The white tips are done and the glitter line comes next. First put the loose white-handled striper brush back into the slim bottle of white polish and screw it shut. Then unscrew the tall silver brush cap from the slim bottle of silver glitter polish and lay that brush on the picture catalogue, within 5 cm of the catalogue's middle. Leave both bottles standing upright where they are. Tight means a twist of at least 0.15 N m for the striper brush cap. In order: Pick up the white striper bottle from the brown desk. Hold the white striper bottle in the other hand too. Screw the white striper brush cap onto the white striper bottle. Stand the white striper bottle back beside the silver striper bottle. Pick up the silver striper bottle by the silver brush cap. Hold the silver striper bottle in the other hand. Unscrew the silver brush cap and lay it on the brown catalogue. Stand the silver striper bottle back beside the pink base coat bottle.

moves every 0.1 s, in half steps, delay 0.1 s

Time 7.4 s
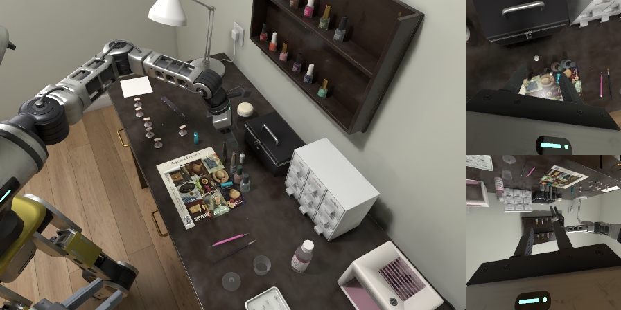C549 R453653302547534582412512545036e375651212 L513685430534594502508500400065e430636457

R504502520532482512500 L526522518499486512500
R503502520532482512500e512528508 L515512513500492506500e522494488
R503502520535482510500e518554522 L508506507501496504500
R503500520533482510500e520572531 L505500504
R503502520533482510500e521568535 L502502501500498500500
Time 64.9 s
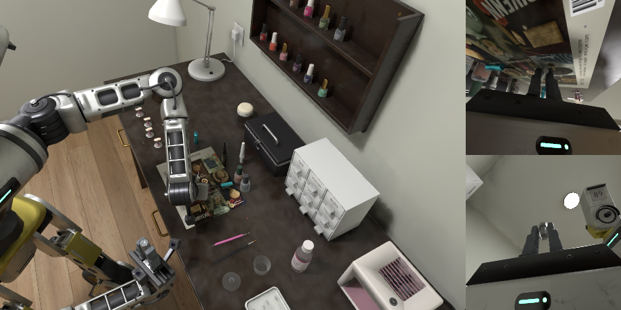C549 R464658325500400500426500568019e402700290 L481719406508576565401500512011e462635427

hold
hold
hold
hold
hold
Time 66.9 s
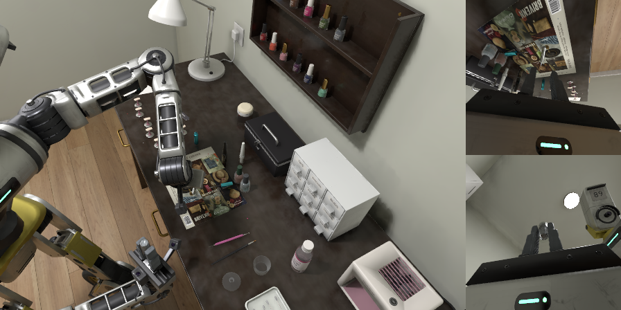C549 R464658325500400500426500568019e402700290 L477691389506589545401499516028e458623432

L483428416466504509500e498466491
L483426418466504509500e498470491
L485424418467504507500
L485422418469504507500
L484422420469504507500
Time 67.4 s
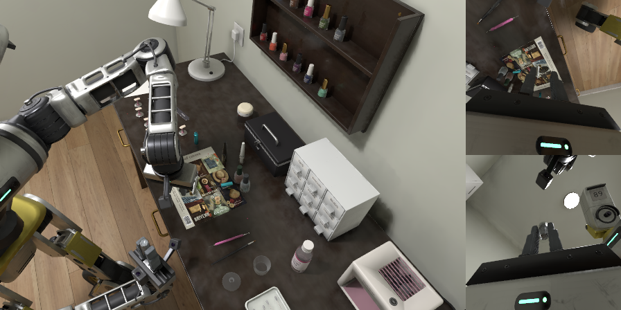C549 R464658325500400500426500568019e402700290 L472671366501599516402498520028e458615428

L484422420469504507500
L482422420467504507500
L483422418467504507500e503474476
L482432413465504506500e504478474
L481446409464506508500e510492474
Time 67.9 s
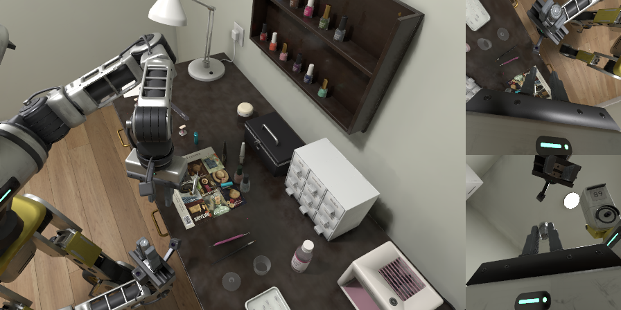C549 R464658325500400500426500568019e402700290 L468650344495599486403498525028e459609422

L481466409464506508500e514502475
L482486411464504508500
L487510431471502506500
L493532460482502503500
L496540484
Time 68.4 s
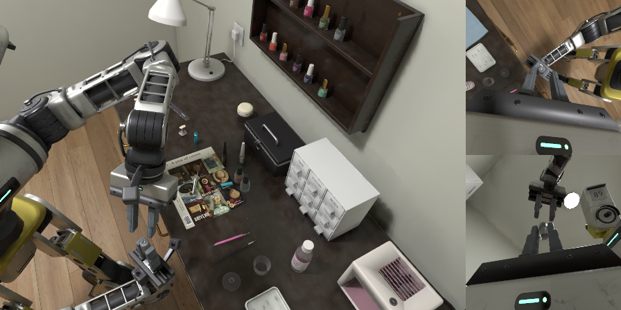C549 R464658325500400500426500568019e402700290 L464648325488591461404500529028e462611417

L499536496
L500524500
hold
hold
L500500500500500500472
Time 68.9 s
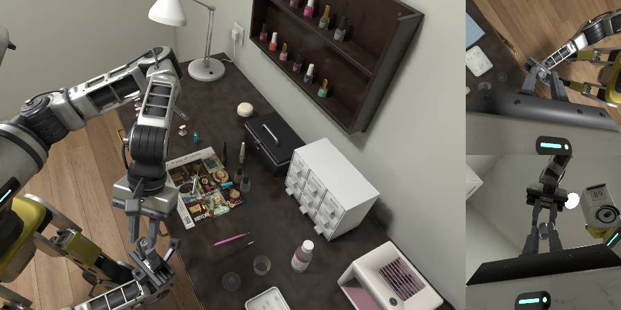C549 R464658325500400500426500568019e402700290 L463654324488591460404500529028e464614417

hold
hold
hold
hold
hold
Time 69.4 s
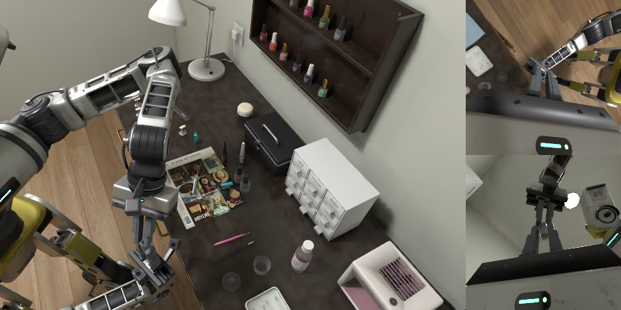C549 R464658325500400500426500568019e402700290 L463654324488591460404500529011e464614417

R500500500500500500532
hold
hold
hold
hold
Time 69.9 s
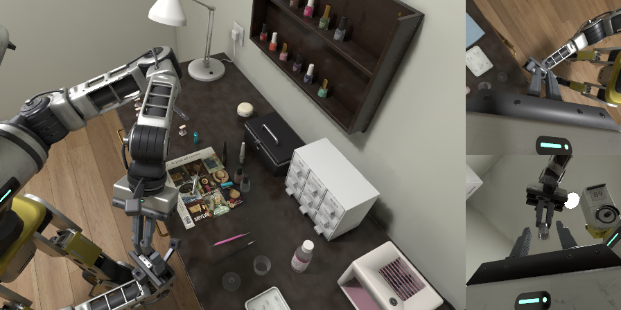C549 R464658325500400500426500568051e402700290 L463654324488591460404500529011e464614417

hold
L500488500
L500474500
L500458500
L501448504
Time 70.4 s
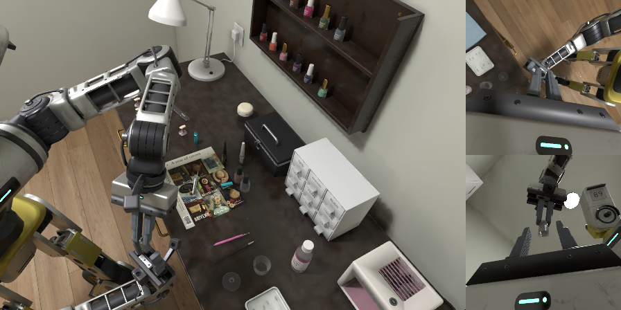C549 R464658325500400500426500568051e402700290 L463649324488591460404500529011e463612417

L509442519500494500500
L520444539500484500500e478478531
L533466564500474500500e469492555
L542492583500468500500e464512571
L548514593500466500500e463528577
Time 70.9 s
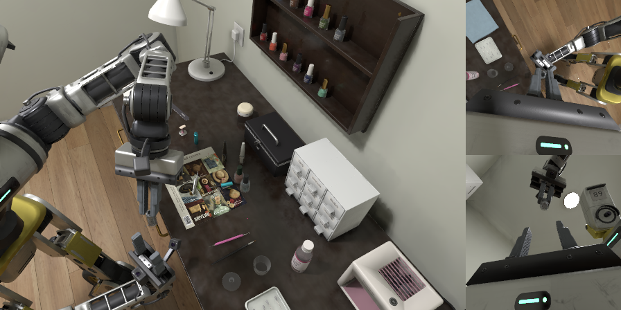C549 R464658325500400500426500568051e402700290 L470639337495591458401500512011e457610427

L546524593500466500500e460532574
L545536588500466500500
L543542586500468500500
L543546586502468501500
L543548586502468501500
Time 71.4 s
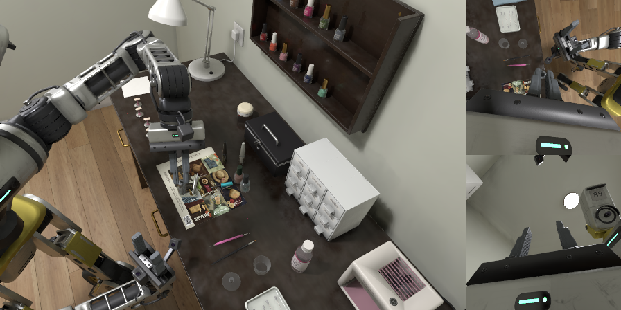C549 R464658325500400500426500568051e402700290 L482648361508590458402500481011e446620445

L542548585500468500500
L542550585500468500500
L543548586502468499500
L543546586502468499500
L543544588500468500500
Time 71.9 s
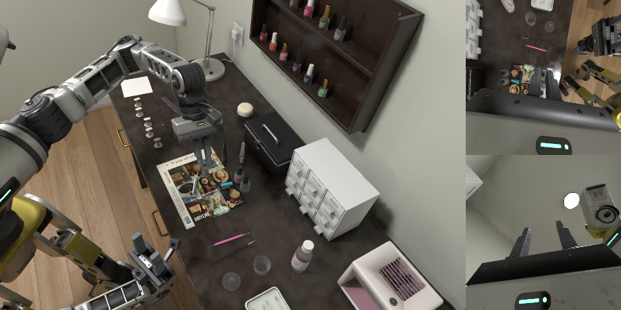C549 R464658325500400500426500568051e402700290 L494661384520591463412500453011e434630455

L542544590500468500500
L542542590500466500500
L542540590500466500500
L544538590501466498500
L542540590502468499500
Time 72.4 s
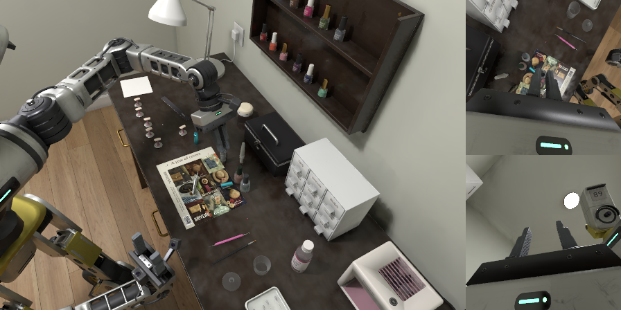C549 R464658325500400500426500568051e402700290 L505672408530590470430500428011e426634459

L539550580502470501500
L533564566500476500500
L519582541500486500500
L506594516501494498500
L500590500
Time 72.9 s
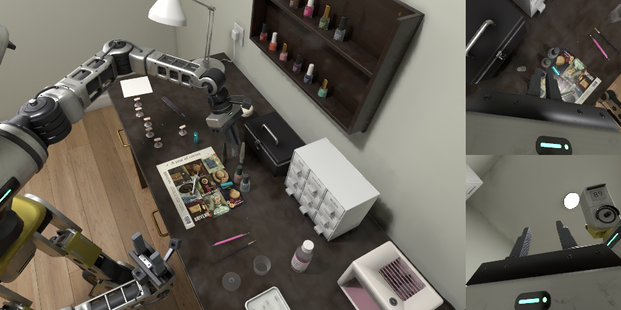C549 R464658325500400500426500568051e402700290 L512692423535591476444500417011e425636459

L501578498
L500562500500500500500
L500548500
L498536499
L498526499
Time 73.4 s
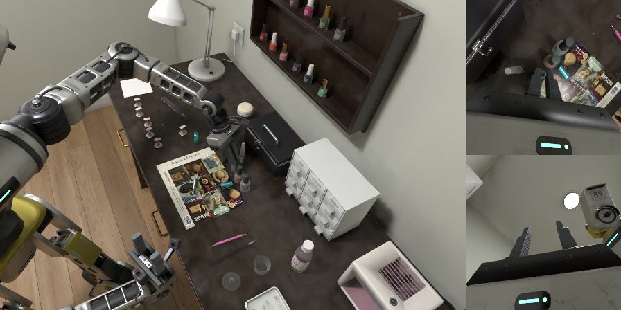C549 R464658325500400500426500568051e402700290 L512708422535591476444500417011e428637458

L500514500
hold
hold
L500500500500500500512
hold
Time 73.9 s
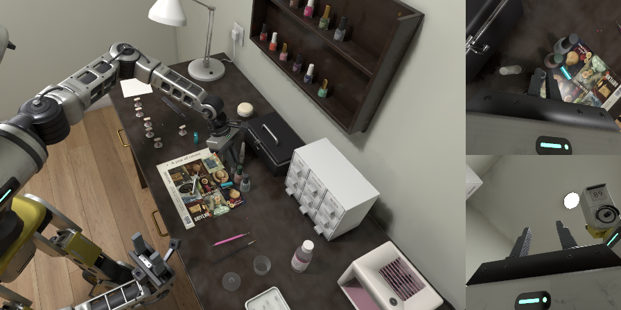C549 R464658325500400500426500568051e402700290 L512709422535591476444500417021e428637458

hold
hold
L500498500
L498486499
L498470501
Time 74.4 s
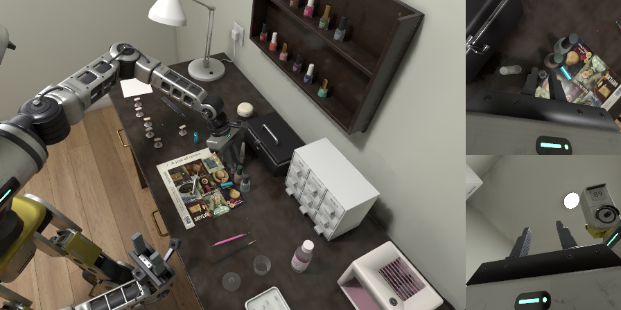C549 R464658325500400500426500568051e402700290 L512708422535591476444500417023e428637458

L495454503
L494442505
L494428505
L493420502500498500500
L486422498499490498500
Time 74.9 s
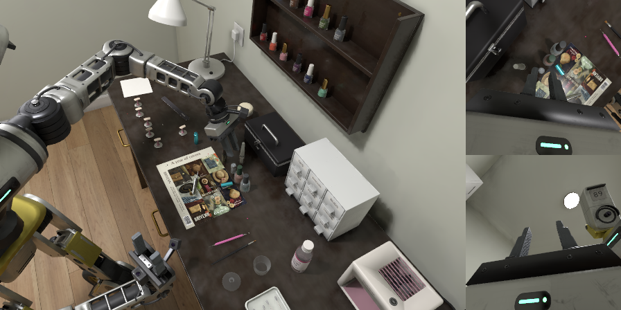C549 R464658325500400500426500568051e402700290 L511691423536590477445500417023e423636460

L474434495500480494500
L467452492498472491500
L465464492498468491500
L465472492498468491500
L463474491498468491500
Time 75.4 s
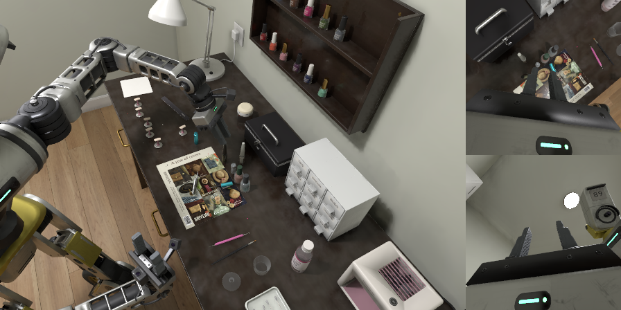C549 R464658325500400500426500568051e402700290 L502678422547587486467503406023e413636463

L463474491498468491500
L465474492498470491500e472510502
L471478493498474493500
L476482495497480495500
L487490496499488498500
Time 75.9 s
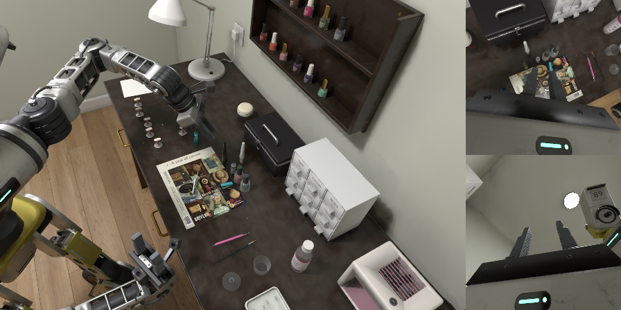C549 R464658325500400500426500568051e402700290 L494672420556583498492503400023e406637464

hold
hold
hold
hold
hold
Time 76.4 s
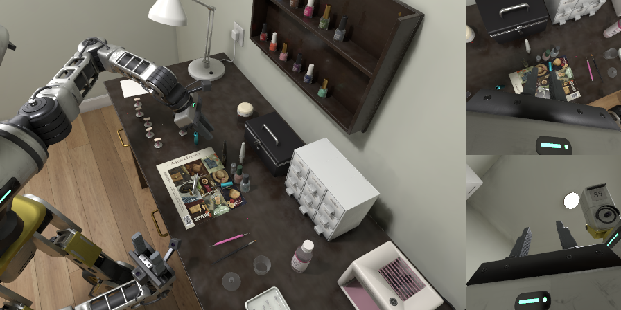C549 R464658325500400500426500568051e402700290 L493672419556583499494503400023e406637464

hold
hold
hold
hold
hold
